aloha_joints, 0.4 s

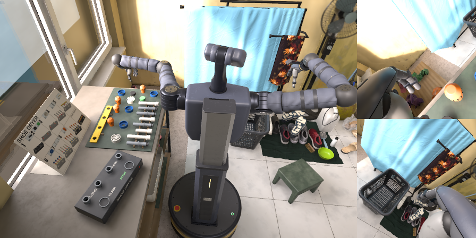R joints 36 117 -32 119 103 -50 16, 411 -460 263, 0 0 -100, 100 0 0, 96, tips 15 -12 123, 21 106 124, 4 106 125, -13 107 122, -28 104 102. L joints 84 11 86 73 -46 -99 -96, 536 570 134, 0 -2 -100, -96 28 0, 49, tips 15 -16 124, 24 -79 125, 6 -81 125, -10 -40 65, -21 -39 59. Torso joints 647. Base. Camera -861 76 1113, 71 9 -70, 11 -99 -1
[1.466, 0.200, 1.507, 1.274, -0.804, -1.730, -1.672, 0.52, 0.015, -0.016, 0.124, 0.024, -0.079, 0.125, 0.006, -0.081, 0.125, -0.010, -0.040, 0.065, -0.021, -0.039, 0.059, 0.633, 2.046, -0.558, 2.070, 1.796, -0.874, 0.282, 1.00, 0.015, -0.012, 0.123, 0.021, 0.106, 0.124, 0.004, 0.106, 0.125, -0.013, 0.107, 0.122, -0.028, 0.104, 0.102, 0.647, 0.000, 0.000, 0.000]

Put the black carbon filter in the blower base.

[1.347, 0.207, 1.596, 1.334, -0.731, -1.739, -1.841, 0.56, 0.015, -0.012, 0.124, 0.024, -0.081, 0.125, 0.007, -0.081, 0.125, -0.010, -0.040, 0.066, -0.021, -0.039, 0.059, 0.633, 2.046, -0.565, 2.073, 1.790, -0.867, 0.284, 1.00, 0.015, -0.012, 0.123, 0.021, 0.106, 0.124, 0.004, 0.106, 0.125, -0.013, 0.107, 0.122, -0.028, 0.104, 0.102, 0.649, 0.000, 0.000, 0.000]
